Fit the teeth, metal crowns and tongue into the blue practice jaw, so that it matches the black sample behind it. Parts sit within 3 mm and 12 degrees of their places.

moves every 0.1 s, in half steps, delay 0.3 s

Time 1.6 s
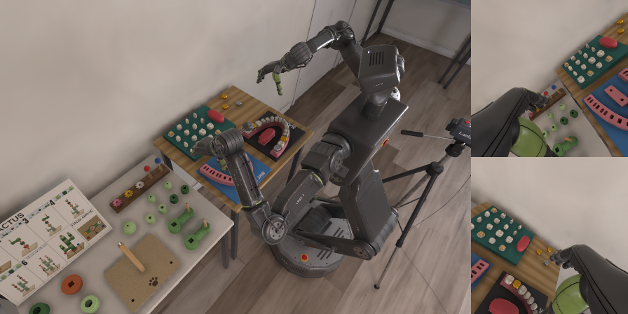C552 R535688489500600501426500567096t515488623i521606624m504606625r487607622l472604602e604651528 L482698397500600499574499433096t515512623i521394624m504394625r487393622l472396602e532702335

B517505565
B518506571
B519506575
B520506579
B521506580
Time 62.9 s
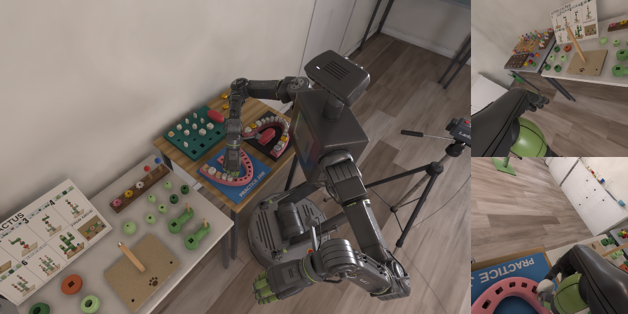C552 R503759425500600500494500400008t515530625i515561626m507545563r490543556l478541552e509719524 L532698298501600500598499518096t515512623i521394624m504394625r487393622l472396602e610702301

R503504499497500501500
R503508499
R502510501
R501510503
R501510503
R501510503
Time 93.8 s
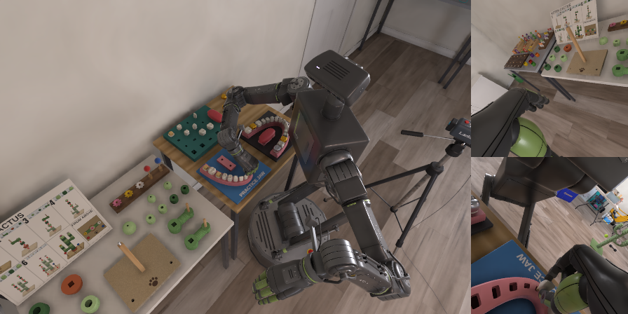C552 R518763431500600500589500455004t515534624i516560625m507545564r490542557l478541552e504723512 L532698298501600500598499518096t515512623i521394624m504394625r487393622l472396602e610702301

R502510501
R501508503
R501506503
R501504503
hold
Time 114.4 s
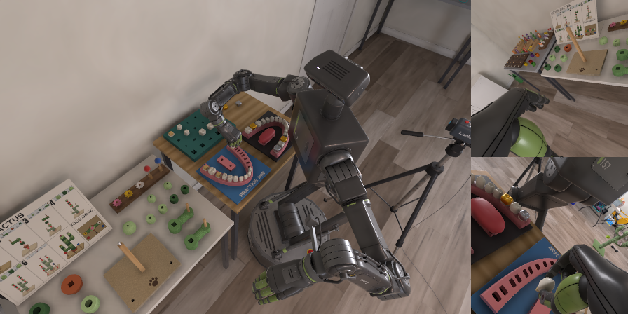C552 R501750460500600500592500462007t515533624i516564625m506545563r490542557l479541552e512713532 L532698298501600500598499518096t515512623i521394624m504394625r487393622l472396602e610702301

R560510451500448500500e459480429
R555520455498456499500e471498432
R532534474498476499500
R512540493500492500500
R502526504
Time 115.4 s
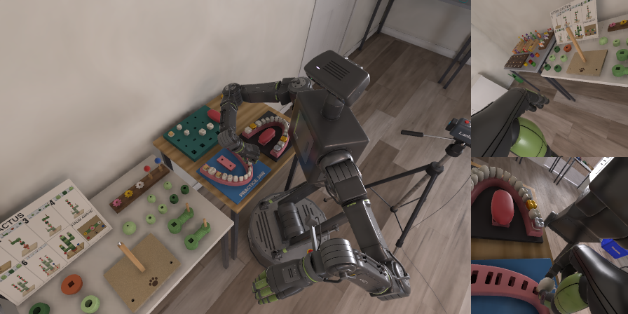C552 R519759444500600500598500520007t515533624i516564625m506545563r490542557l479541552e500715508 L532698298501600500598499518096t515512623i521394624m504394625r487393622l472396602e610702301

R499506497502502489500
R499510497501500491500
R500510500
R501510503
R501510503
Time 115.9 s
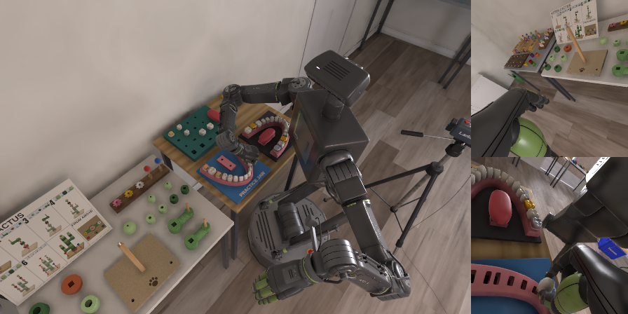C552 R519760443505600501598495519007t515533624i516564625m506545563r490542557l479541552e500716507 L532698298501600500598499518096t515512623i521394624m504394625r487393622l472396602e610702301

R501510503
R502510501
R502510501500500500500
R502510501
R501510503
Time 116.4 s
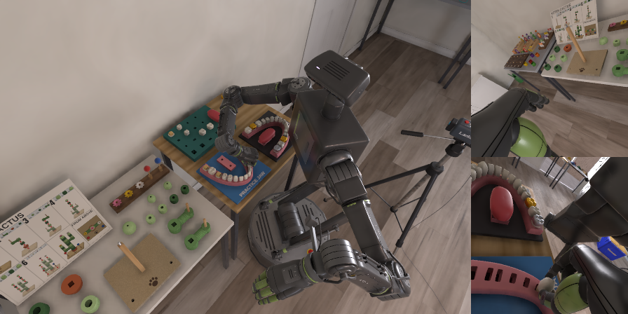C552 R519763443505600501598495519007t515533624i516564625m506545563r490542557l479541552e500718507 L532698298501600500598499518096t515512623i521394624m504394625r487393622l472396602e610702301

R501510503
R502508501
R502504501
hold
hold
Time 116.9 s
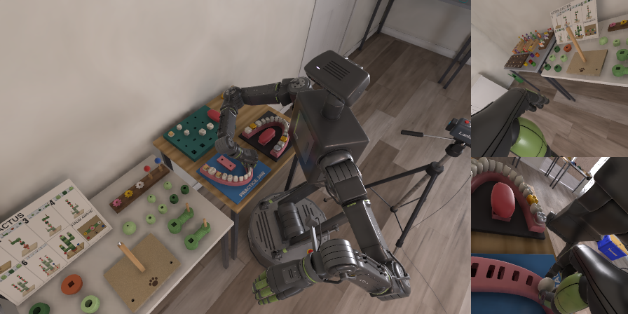C552 R519766443505600501598494519007t515533624i516564625m506545563r490542557l479541552e501719507 L532698298501600500598499518096t515512623i521394624m504394625r487393622l472396602e610702301

Rt500504499i500495498
R502498501t500501500i500499500
Rt500498500i500502500
R502494501t500496500i500504500
R501478503t500492500i500507500m500500501r500500501l500500501
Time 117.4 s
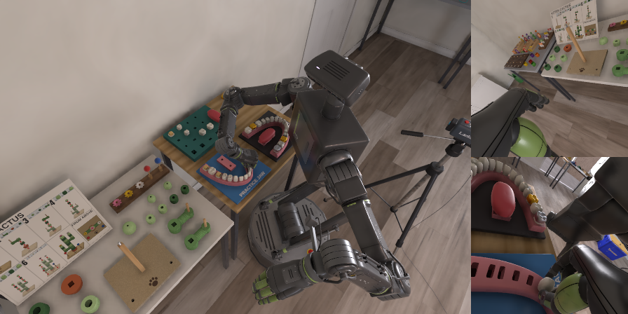C552 R519766443505600501598494519007t515532624i515564625m506545563r490542557l479541552e501719507 L532698298501600500598499518096t515512623i521394624m504394625r487393622l472396602e610702301

R497462505500502500500t500490500i500508500m500499505r500498503l500498503
R480454518500514500500i500505500m500500506r500498506l500498505
R460456531500528500500m500500506r500500504l500499504
R446470540500542500500m500500506r500500503
R442488543501550503500r500500502l501500502
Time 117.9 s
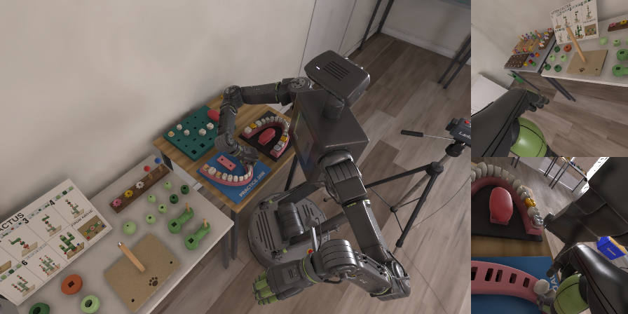C552 R517760444505600501599495515022t515522624i515573625m506544568r490540560l478539554e500716509 L532698298501600500598499518096t515512623i521394624m504394625r487393622l472396602e610702301

R442496543501554503500r500500502e526482564
R442498543500556500500m500500501r500500502e529482561
R440498541500556500500m500500501r500500502l500500502
R442500543501556503500r500500502
R442498543501558503500
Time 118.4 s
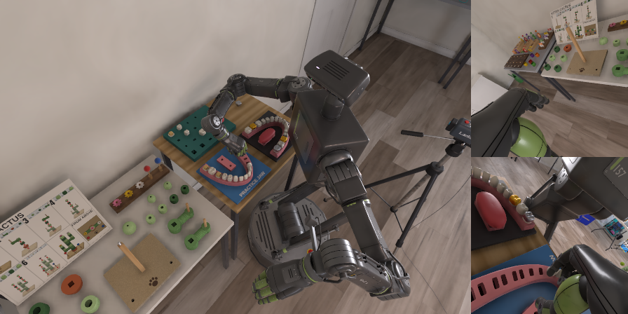C552 R503756454504600499597495475023t515521624i515573625m506544573r490541564l479539558e505712522 L532698298501600500598499518096t515512623i521394624m504394625r487393622l472396602e610702301

R441498544502556501500
R439498543502556501500
R440500541501556503500
R440498541501556503500
R442498543502556501500e524482529
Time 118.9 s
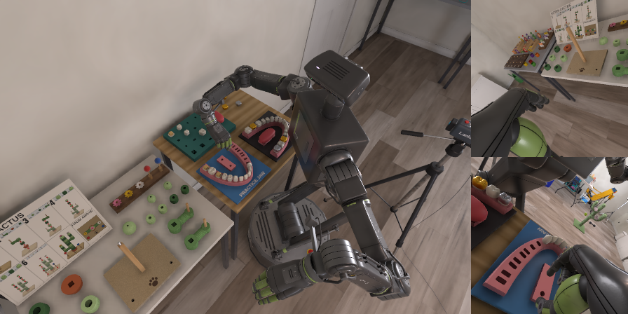C552 R486756465503600498571497429023t515521624i515573625m506544574r490541566l479539560e513709535 L532698298501600500598499518096t515512623i521394624m504394625r487393622l472396602e610702301

R442498543502556501500
R440498541501556503500
R440500541501556503500
R443500541500556500500
R442498543500556500500
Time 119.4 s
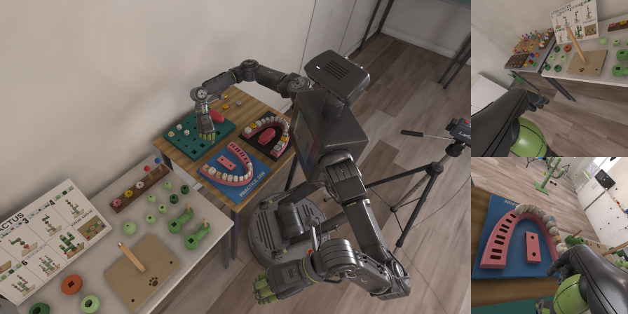C552 R468756477501600498520498402023t515521624i515573625m506544574r490541566l479539560e520705544 L532698298501600500598499518096t515512623i521394624m504394625r487393622l472396602e610702301

R440498541502556501500
R439498540502556501500
R439498540502556501500
R440500541502556501500
R444506539502552501500e494490498
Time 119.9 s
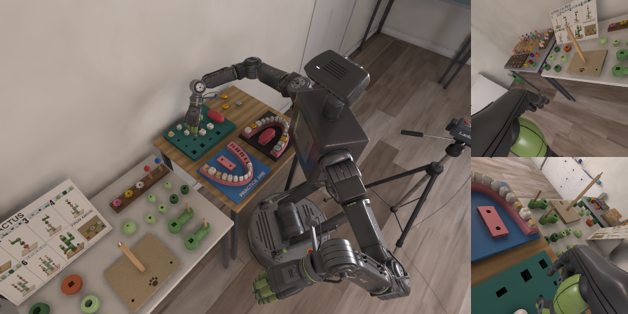C552 R454756487500600499473499404023t515521624i515573625m506544574r490541566l479539560e523704546 L532698298501600500598499518096t515512623i521394624m504394625r487393622l472396602e610702301

R455514530500536500500
R471520521500518500500
R488516511502508501500
hold
hold
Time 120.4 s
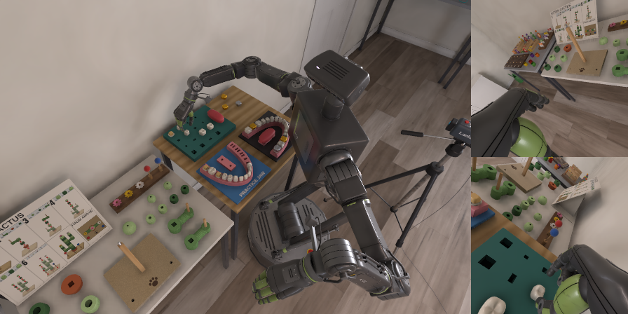C552 R439758497500600499435500424023t515521624i515573625m506544574r490541566l479539560e522703546 L532698298501600500598499518096t515512623i521394624m504394625r487393622l472396602e610702301

hold
hold
hold
R502516501498498499500t500503500i500498500
R502534501t500507499i500494499m500500497r500500498l500500498
R501540498t500502500i500498500m499500500r500499500l501500500
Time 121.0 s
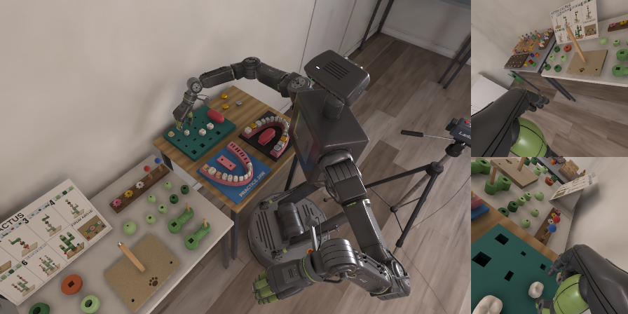C552 R438760497500600500434500425023t515521624i515573625m506544574r490541566l479539560e521704545 L532698298501600500598499518096t515512623i521394624m504394625r487393622l472396602e610702301

R500534500t500499500i500501500m500500501r500500501
R502520501l500500501
hold
hold
hold
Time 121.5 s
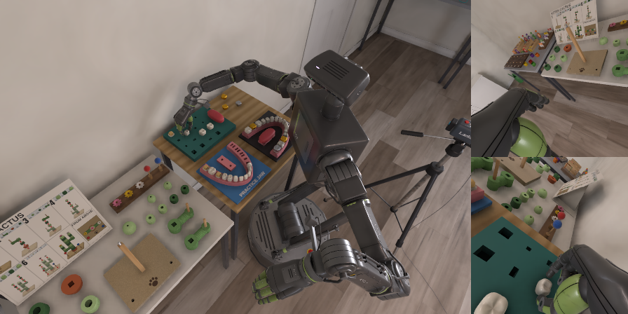C552 R438768497500600500434500424018t515524624i516571625m506544573r490540566l479539559e521707544 L532698298501600500598499518096t515512623i521394624m504394625r487393622l472396602e610702301

Rt500505500i500497500
hold
Ri500497500
Rt500503500i500497500
Rt500503500i500497500
Rt500503500i500497500
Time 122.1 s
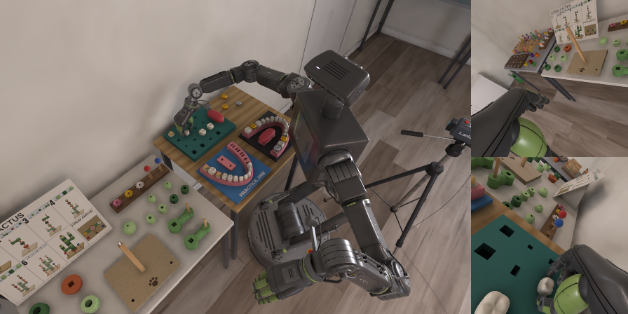C552 R438768497500600500434500424017t515526624i516570625m506544574r490541566l478539560e521707544 L532698298501600500598499518096t515512623i521394624m504394625r487393622l472396602e610702301

Rt500503500i500497500
Rt500498500i500496500
Rt500501500i500499500
Rt500506499i500496499m500500498r500500498l501500499
Rt500510498i500495499m500500497r500500497l501500497
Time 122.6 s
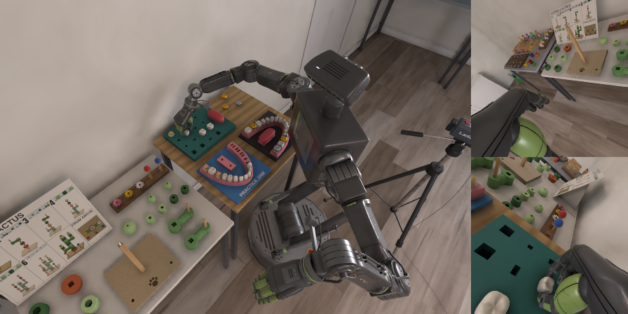C552 R438768497500600500434500424012t515529624i516567625m506544574r490541566l478539560e521707544 L532698298501600500598499518096t515512623i521394624m504394625r487393622l472396602e610702301

Ri500493498m500500497
Ri501493498m500500497r500500497l501500497
Rt501508498m500500497r500500497l501500497
Rm500500497
Rm500500497r500500497l500500498
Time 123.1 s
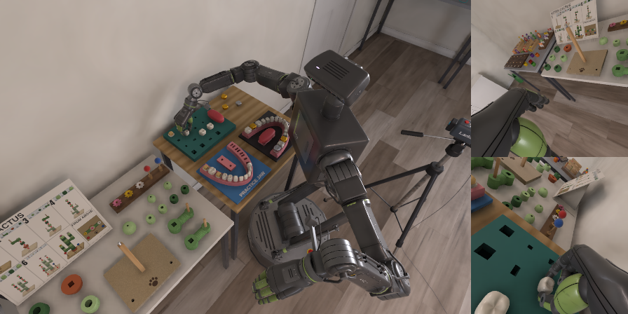C552 R438768497500600500434500424010t515530624i515566625m507544572r490540564l479539557e521707544 L532698298501600500598499518096t515512623i521394624m504394625r487393622l472396602e610702301

hold
R502488501m500500497r500500497l500501498
R502466501
R506442499500492500500m500500497r499501498
R515426493500478500500
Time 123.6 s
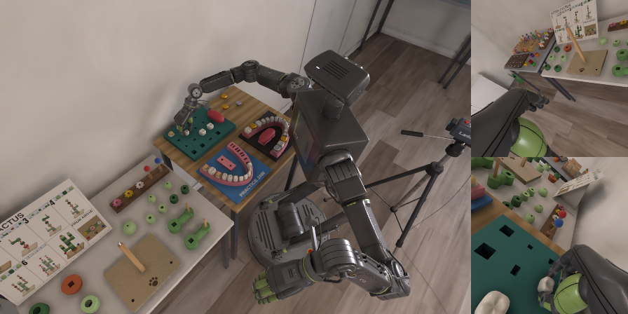C552 R438768497500600500434500424010t515530624i515566625m507544567r491540559l479539553e521707544 L532698298501600500598499518096t515512623i521394624m504394625r487393622l472396602e610702301

R530430484500462500500m500501498l500501499
R547448474500448500500
R560472466500440500500r500502499l500501499
R564486464500436500500
R568496461498436499500e495502494
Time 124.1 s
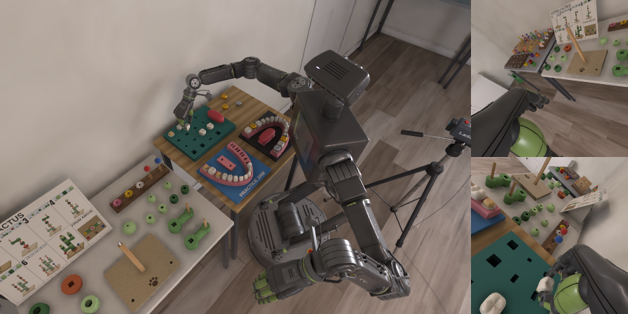C552 R444752494500600500456500410010t515530624i515566625m507545563r490541557l479541552e521703545 L532698298501600500598499518096t515512623i521394624m504394625r487393622l472396602e610702301

R568500461498436499500e491500492
R568500461500436500500e488502489
R568500461500438500500e486508485
R566498463500438500500e484506484
R566498463500438500500
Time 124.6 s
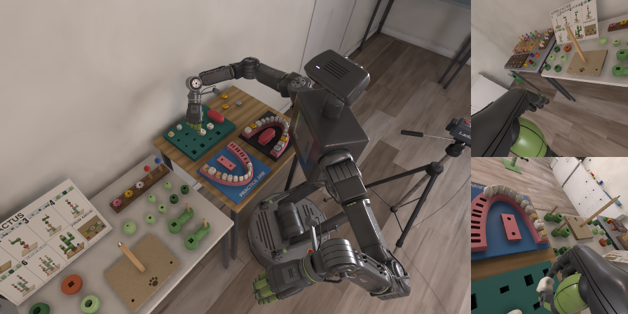C552 R459751484500600500508500400011t515530624i515566625m507545563r490543557l478541551e520703544 L532698298501600500598499518096t515512623i521394624m504394625r487393622l472396602e610702301

R566498463501438498500
R568498461501436498500
R566500463500438500500
R568500461498438499500
R566498463498438499500e474504468
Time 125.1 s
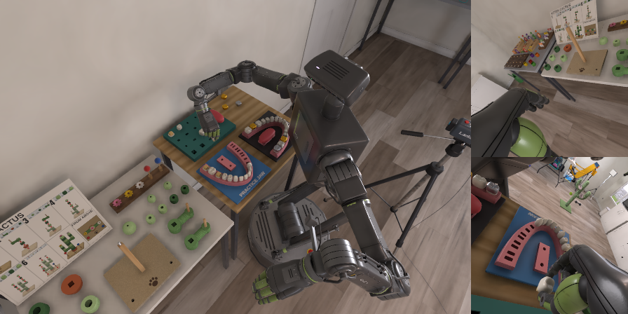C552 R477751474500600500562500421011t515530624i515566625m507545563r490543557l478541551e516705539 L532698298501600500598499518096t515512623i521394624m504394625r487393622l472396602e610702301

R566498463500438500500
R566498463500438500500
R568498461500436500500
R566498463500438500500e467498449
R566500463500438500500e463480444
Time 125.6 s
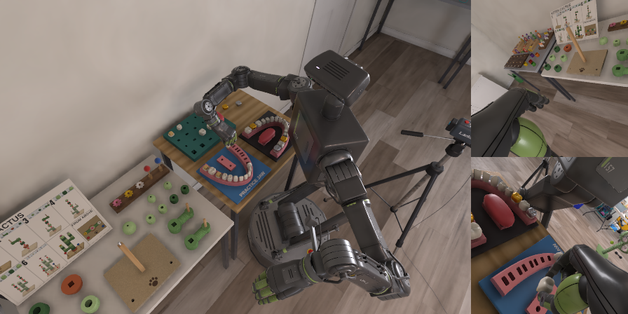C552 R495751463500600500595500469011t515530624i515566625m507545563r490543557l478541551e509707531 L532698298501600500598499518096t515512623i521394624m504394625r487393622l472396602e610702301

R565506465500442500500e465474442
R565516465498448499500e470486438
R550528473498462499500e479494449
R525538488e490500472
R507532500
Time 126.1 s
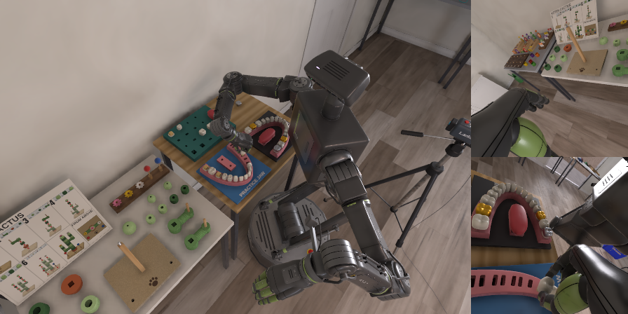C552 R512752452499600500597501525011t515530624i515566625m507545563r490543557l478541551e500705517 L532698298501600500598499518096t515512623i521394624m504394625r487393622l472396602e610702301

R502518504
R501504503500500500500
hold
hold
hold
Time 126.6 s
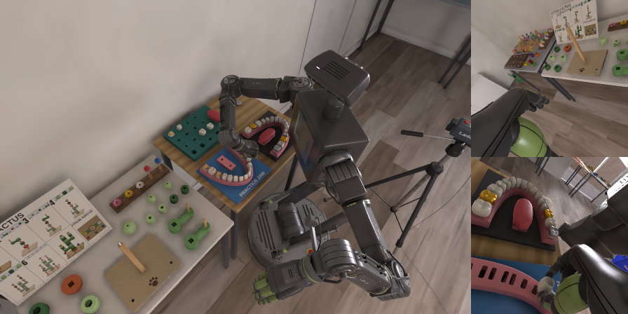C552 R517759450500600500593500536011t515530624i515566625m507545563r490543557l478541551e498706510 L532698298501600500598499518096t515512623i521394624m504394625r487393622l472396602e610702301

R501502503498502499500
R501506503
R501510503
R502510501
R502510501
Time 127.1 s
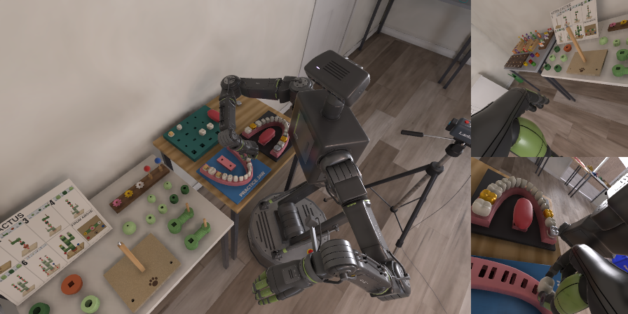C552 R517760449500600499593500536011t515530624i515566625m507545563r490543557l478541551e498706510 L532698298501600500598499518096t515512623i521394624m504394625r487393622l472396602e610702301

R501510503
R501510503
R501510503
R502510501
R502510501
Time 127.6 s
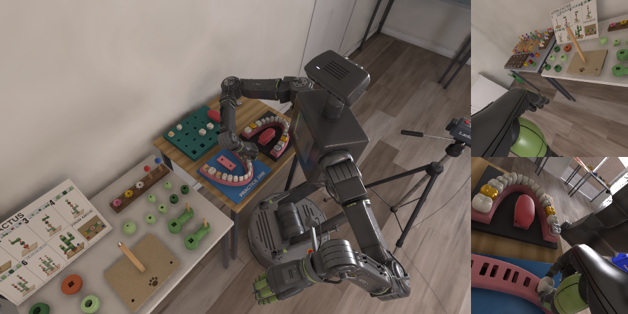C552 R517763449500600499593500536011t515530624i515566625m507545563r490543557l478541551e498707510 L532698298501600500598499518096t515512623i521394624m504394625r487393622l472396602e610702301

R502510501
R503508502
R502506501
hold
hold
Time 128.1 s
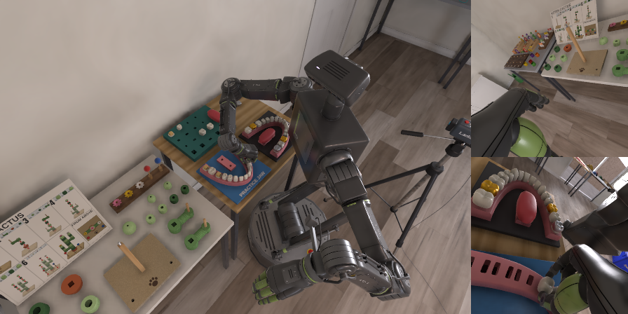C552 R517766449500600499593500536011t515530624i515566625m507545563r490543557l478541551e498709510 L532698298501600500598499518096t515512623i521394624m504394625r487393622l472396602e610702301

R501498503t500506499i500494499
Rt500502500i500498500
Rt500499500i500501500
R502494501t500497500i500503500
R502478501t500495500i500505500
R497462505500502500500t500492500i500507500m500499504r500499504l500499503
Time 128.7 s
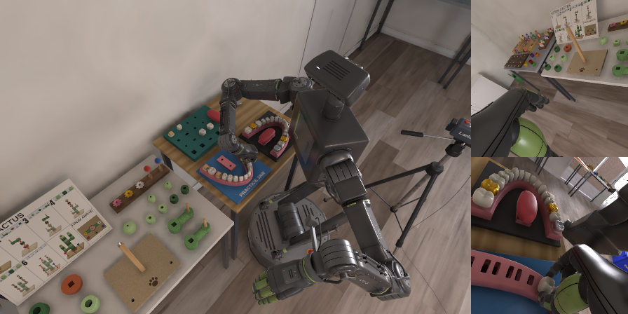C552 R517766449500600499593500536011t515530624i515567625m507545563r490543557l478541551e499709510 L532698298501600500598499518096t515512623i521394624m504394625r487393622l472396602e610702301

R478452519502514501500i500504500m500500506
R456454533502530501500m500500506r500499503l501497504
R441470540500544500500m500500506r500498504l501499504e519474557
R435488545500554500500m499499505r500498504l500499504e526480561
R432496546500560500500e530488559
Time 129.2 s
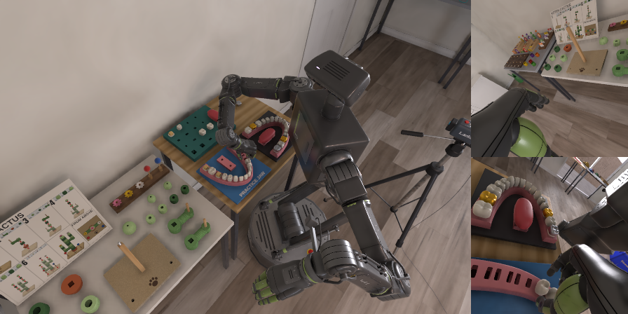C552 R514758452500600500596500529023t515522624i515574625m507544568r490542560l478540554e498706512 L532698298501600500598499518096t515512623i521394624m504394625r487393622l472396602e610702301

R433498544500562500500r500500502l500500502e530492552
R433500544500560500500m500500501r500500502
R433500544500560500500l501500501
R433498544500560500500
R433498544502560501500
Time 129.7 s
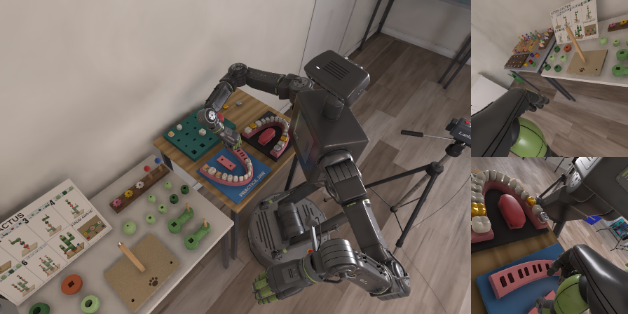C552 R494756464500600500596500472023t515521624i515574625m506543573r490540565l478539559e507701530 L532698298501600500598499518096t515512623i521394624m504394625r487393622l472396602e610702301

R433498544501560503500r500501500
R432498546499560502500e521488526
R435498545500560500500
R433498544502562501500
R433500544502560501500
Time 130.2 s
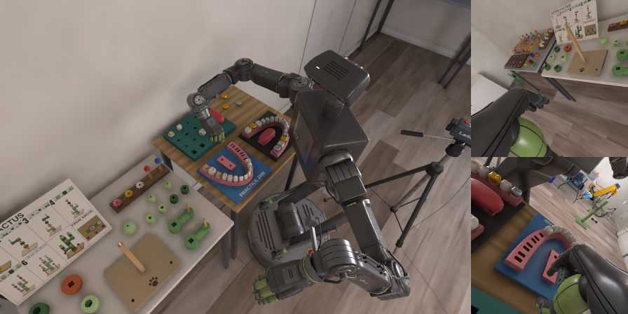C552 R477756475500600500570500428023t515521624i515574625m506543574r490540566l479539559e512701537 L532698298501600500598499518096t515512623i521394624m504394625r487393622l472396602e610702301

R432498546499560502500
R433498544499560502500
R433498544502560501500
R433498544502560501500
R432498543499560502500e501490503
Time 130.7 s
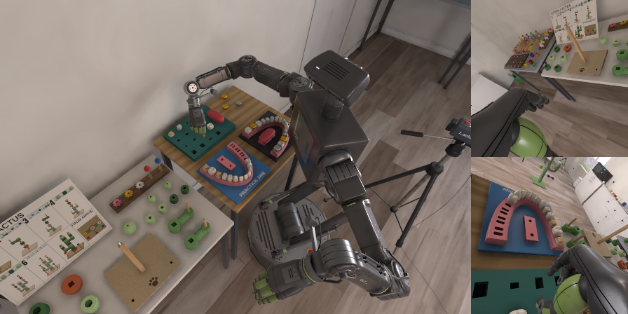C552 R459756487500600500520500402023t515521624i515574625m506543574r490540566l479539559e516699541 L532698298501600500598499518096t515512623i521394624m504394625r487393622l472396602e610702301

R432500543499562502500
R433498544502562501500
R435500543502558501500
R436504541501554503500
R451514532502538501500
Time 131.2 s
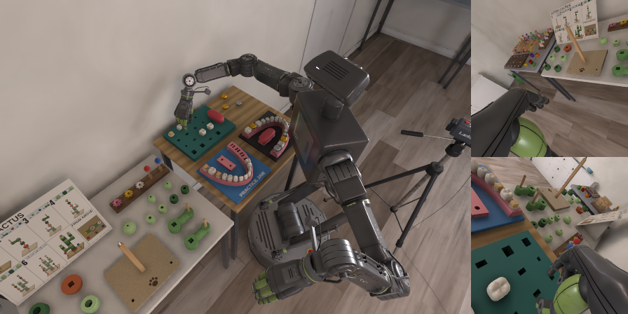C552 R440756499500600500464500407023t515521624i515574625m506543574r490540566l479539559e517698542 L532698298501600500598499518096t515512623i521394624m504394625r487393622l472396602e610702301

R469520520500518500500
R486514510500506500500
R498504503
hold
hold
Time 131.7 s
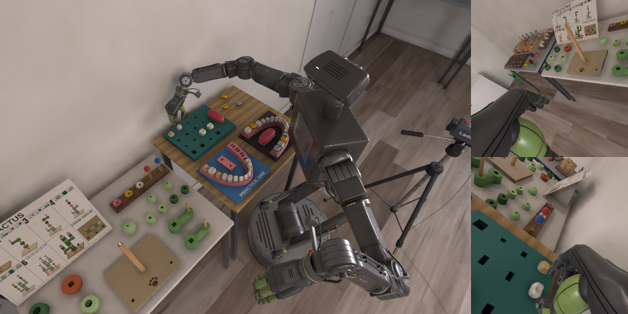C552 R427759507501600500434500425023t515521624i515574625m506543574r490540566l479539559e514699539 L532698298501600500598499518096t515512623i521394624m504394625r487393622l472396602e610702301

R503516499t500501500
R503536499499500502500t500505499i500495499m500500499r500500499l500500499
R501542498t500501500i499500500m500500501r500500501l500500501
R503536499t500504500i500496500m500500499r500500499l500501500
R503520499t500498501i500500501m500500501r500500501l500500501
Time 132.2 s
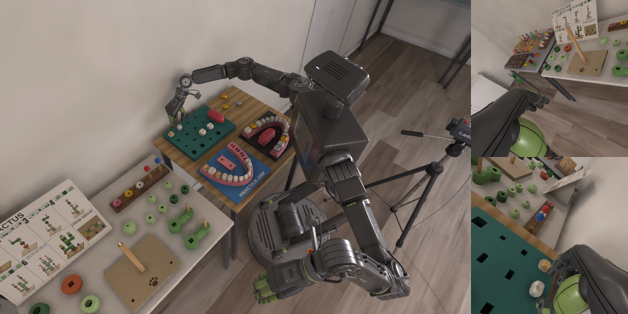C552 R427762507500600500434500425023t515521624i515574625m506543574r490540566l479539559e514700538 L532698298501600500598499518096t515512623i521394624m504394625r487393622l472396602e610702301

hold
Rt500498500i500501500
hold
Rt500507500i500494500
Rt500506500i500495500
Ri500494500
Rt500505500i500494500
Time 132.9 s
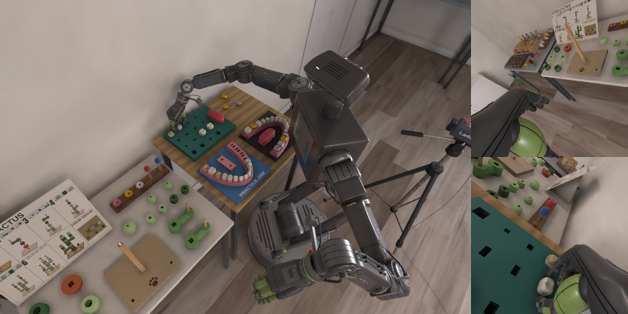C552 R427768507500600500434500425021t515522624i515572625m506543574r490540566l479539560e513704537 L532698298501600500598499518096t515512623i521394624m504394625r487393622l472396602e610702301

Rt500505500i500494500
Rt500501499i500498499
Rt501505498i501494498m500500499r500500499l500500499
Rt500508497i501491497m500500497r500500497l501500497
Rt501509498i501492498
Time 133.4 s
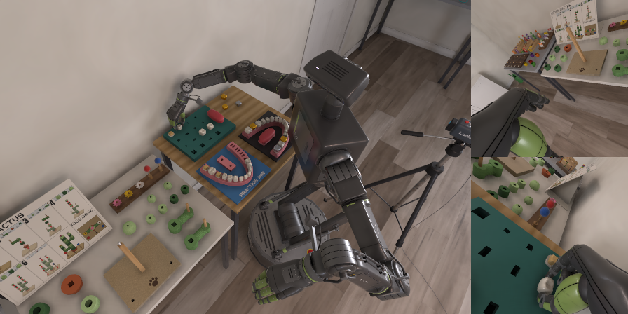C552 R427768507500600500434500425011t515528625i515566626m506543574r490540566l479539560e513704537 L532698298501600500598499518096t515512623i521394624m504394625r487393622l472396602e610702301

Rm500500497r500500497
Rm500500497r500500497l501500497
Rm500500497
Rm500500497r500500497
R502494501m500500497r500500497l500500498
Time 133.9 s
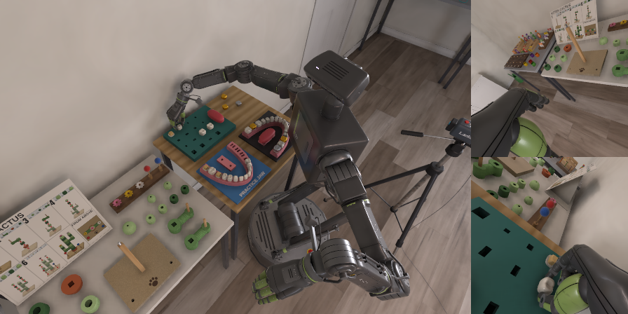C552 R427768507500600500434500425011t515529624i515565625m506544570r490540562l479539557e513704537 L532698298501600500598499518096t515512623i521394624m504394625r487393622l472396602e610702301

R502476501
R503452499499496502500m500500497r499501498l500501498
R512430496499484502500e505468511
R527422489500470500500
R545440477500454500500t500508498m500501498r500501499l500501499
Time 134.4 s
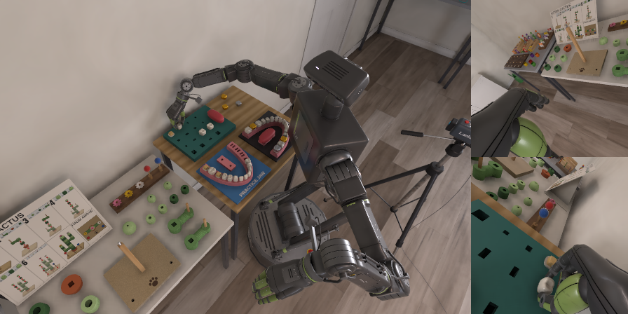C552 R427765507500600500434500425011t515529624i515565625m506544567r491540559l479539553e514703538 L532698298501600500598499518096t515512623i521394624m504394625r487393622l472396602e610702301

R561466467501440498500
R569484463500434500500
R573492458500434500500r500501499l500501499
R574498459500434500500e502496501
R576500460500432500500
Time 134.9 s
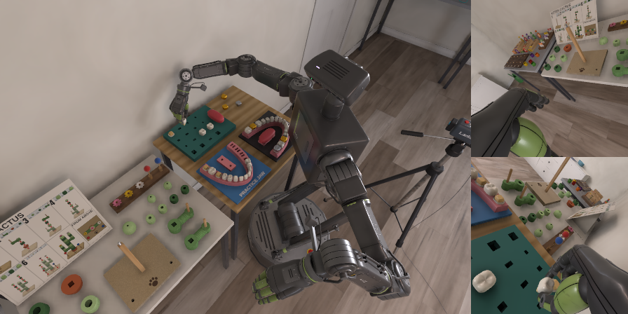C552 R440751500499600500474500404011t515529624i515565625m506545563r490541557l479541552e515698541 L532698298501600500598499518096t515512623i521394624m504394625r487393622l472396602e610702301

R574500459500434500500
R575500457501434498500
R574500459501434498500
R573498460499434497500
R574498459498434499500
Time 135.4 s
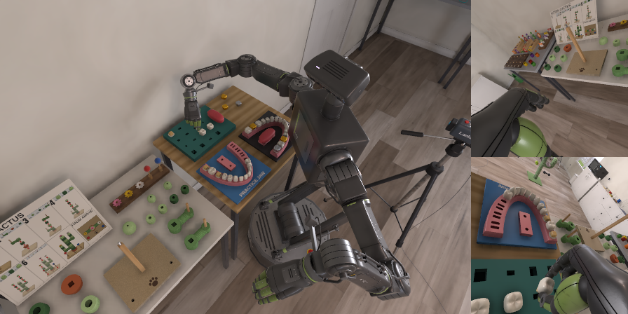C552 R457751489499600500528500404011t515529624i515565625m506545563r490542557l478542551e515698541 L532698298501600500598499518096t515512623i521394624m504394625r487393622l472396602e610702301

R574500459500434500500e484496484
R573500460500434500500
R573498460501434498500
R574498459501434498500
R573498460500434500500
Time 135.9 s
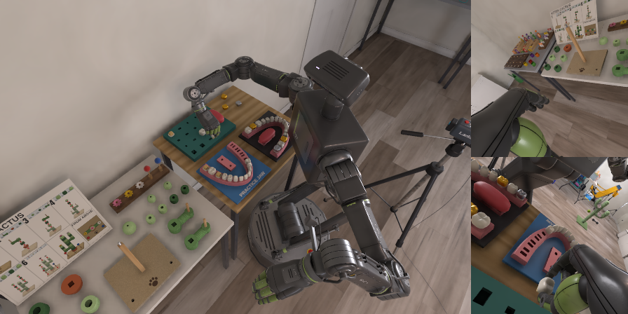C552 R476751478499600500579501438011t515529624i515565625m506545563r490542557l478542551e512698537 L532698298501600500598499518096t515512623i521394624m504394625r487393622l472396602e610702301

R573498460498434499500
R573500460498436499500e474502460
R573500460500436500500
R573500460500436500500e468496444
R570512461501442498500e467492439
